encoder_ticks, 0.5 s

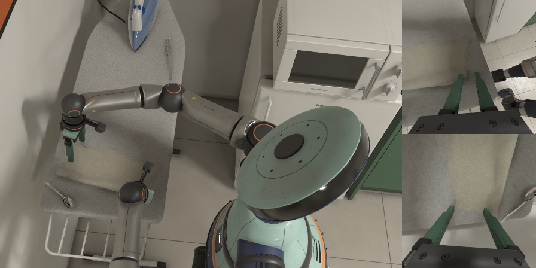R joints 88 30 -83 50 -96 89 -148, 609 -285 928, 8 1 -100, 21 98 3, 71. L joints 87 4 -93 90 -86 57 -19, 372 -162 917, -6 -50 -86, -98 21 -5, 27. Torso joints 321. Camera 236 572 2326, -1 -57 -82, -99 -8 7
3047,2391,1106,2613,950,3058,359,71,3038,2095,990,3067,1069,2700,1830,27,321

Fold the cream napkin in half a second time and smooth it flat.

3014,2611,1147,3012,992,3078,881,53,3037,2089,992,3053,1073,2703,1820,27,321
